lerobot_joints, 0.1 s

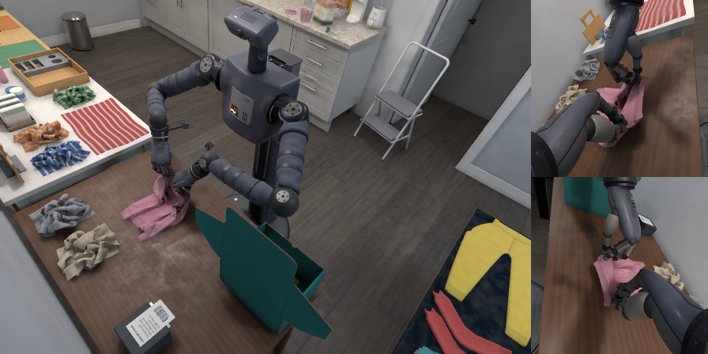R joints 35 49 -50 127 57 -69 13, 405 -109 95, -9 3 -100, 63 78 -4, 0, tips 13 45 123, 22 53 126, 4 58 124, -12 50 122, -28 51 110. L joints 69 39 -89 123 50 -58 44, 408 15 95, -10 -4 -99, -66 75 3, 0, tips 12 -45 124, 22 -52 126, 5 -57 124, -13 -48 122, -27 -49 110. Torso joints 704. Base. Camera 877 757 1057, -56 -43 -71, -69 72 11
{"right_j1.pos": 35.3, "right_j2.pos": 49.3, "right_j3.pos": -50.2, "right_j4.pos": 127.4, "right_j5.pos": 57.4, "right_j6.pos": -68.7, "right_j7.pos": 13.0, "right_grip.pos": 0, "right_thumb_x.pos": 13.0, "right_thumb_y.pos": 44.9, "right_thumb_z.pos": 123.3, "right_index_x.pos": 22.3, "right_index_y.pos": 52.8, "right_index_z.pos": 126.4, "right_middle_x.pos": 4.3, "right_middle_y.pos": 58.4, "right_middle_z.pos": 123.9, "right_ring_x.pos": -12.2, "right_ring_y.pos": 49.6, "right_ring_z.pos": 122.0, "right_little_x.pos": -27.9, "right_little_y.pos": 51.0, "right_little_z.pos": 109.5, "left_j1.pos": 68.7, "left_j2.pos": 39.1, "left_j3.pos": -89.5, "left_j4.pos": 123.4, "left_j5.pos": 50.1, "left_j6.pos": -57.7, "left_j7.pos": 43.9, "left_grip.pos": 0, "left_thumb_x.pos": 12.5, "left_thumb_y.pos": -44.5, "left_thumb_z.pos": 123.5, "left_index_x.pos": 21.9, "left_index_y.pos": -51.8, "left_index_z.pos": 126.1, "left_middle_x.pos": 4.9, "left_middle_y.pos": -56.8, "left_middle_z.pos": 123.7, "left_ring_x.pos": -12.5, "left_ring_y.pos": -47.8, "left_ring_z.pos": 121.6, "left_little_x.pos": -27.1, "left_little_y.pos": -49.1, "left_little_z.pos": 109.7, "t1.pos": 704.2, "forward.pos": 0.0, "left.pos": 0.0, "turn_left.pos": 0.0}

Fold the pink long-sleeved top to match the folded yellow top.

{"right_j1.pos": 29.1, "right_j2.pos": 51.7, "right_j3.pos": -51.5, "right_j4.pos": 131.5, "right_j5.pos": 49.6, "right_j6.pos": -64.1, "right_j7.pos": 14.7, "right_grip.pos": 0, "right_thumb_x.pos": 21.1, "right_thumb_y.pos": 83.1, "right_thumb_z.pos": 99.0, "right_index_x.pos": 17.9, "right_index_y.pos": 25.6, "right_index_z.pos": 112.4, "right_middle_x.pos": 4.9, "right_middle_y.pos": 50.0, "right_middle_z.pos": 120.6, "right_ring_x.pos": -12.1, "right_ring_y.pos": 49.9, "right_ring_z.pos": 122.0, "right_little_x.pos": -27.8, "right_little_y.pos": 51.0, "right_little_z.pos": 109.5, "left_j1.pos": 64.2, "left_j2.pos": 39.3, "left_j3.pos": -91.3, "left_j4.pos": 126.7, "left_j5.pos": 39.7, "left_j6.pos": -58.8, "left_j7.pos": 48.1, "left_grip.pos": 0, "left_thumb_x.pos": 21.2, "left_thumb_y.pos": -83.7, "left_thumb_z.pos": 98.0, "left_index_x.pos": 18.0, "left_index_y.pos": -24.3, "left_index_z.pos": 111.9, "left_middle_x.pos": 4.6, "left_middle_y.pos": -48.4, "left_middle_z.pos": 120.1, "left_ring_x.pos": -12.9, "left_ring_y.pos": -47.5, "left_ring_z.pos": 121.6, "left_little_x.pos": -27.0, "left_little_y.pos": -49.1, "left_little_z.pos": 109.7, "t1.pos": 704.3, "forward.pos": 0.0, "left.pos": 0.0, "turn_left.pos": 0.0}
